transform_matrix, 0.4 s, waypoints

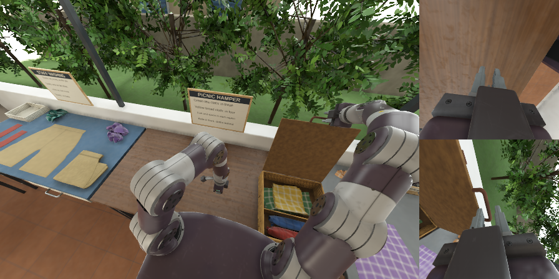R 673 -391 531, 74 2 -67, 67 1 74, 27. L 349 52 150, 0 0 -100, -100 -2 0, 20. Base. Head 15 48. Camera 19 19 958, 64 17 -74, 26 -97 0
right matrix: -0.017 0.670 0.742 0.673 1.000 0.005 0.019 -0.391 0.009 0.743 -0.670 0.531; gripper: 0.027
left matrix: 0.019 -1.000 0.003 0.349 -1.000 -0.019 -0.001 0.052 0.001 -0.003 -1.000 0.150; gripper: 0.020
base: 0.000 0.000 0.000
head: 0.262 0.839

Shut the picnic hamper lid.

right matrix: -0.017 0.669 0.743 0.703 1.000 0.005 0.018 -0.390 0.008 0.744 -0.669 0.501
left matrix: 0.019 -1.000 0.003 0.349 -1.000 -0.019 -0.001 0.052 0.001 -0.003 -1.000 0.149
